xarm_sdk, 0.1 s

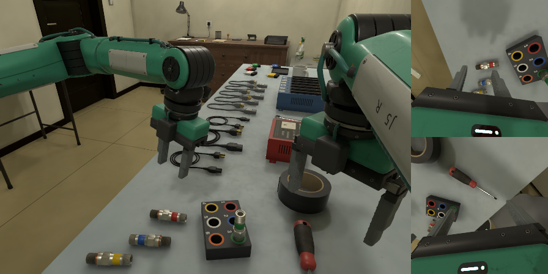R 649 -242 172, 0 0 -100, 0 -100 0, 110. L 544 41 122, -14 13 -98, 32 -93 -17, 51. Camera 351 -380 424, 49 74 -46, 84 -55 0
right.set_servo_cartesian([649.5, -242.0, 172.5, -180.0, 0.1, 0.0])
right.set_gripper_position(850)
left.set_servo_cartesian([544.1, 41.2, 121.9, -170.1, 4.9, 19.5])
left.set_gripper_position(394)

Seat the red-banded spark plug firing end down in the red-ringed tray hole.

right.set_servo_cartesian([649.6, -242.1, 172.4, -180.0, 0.0, 0.0])
left.set_servo_cartesian([535.9, 21.4, 110.0, -171.8, 9.1, -1.7])
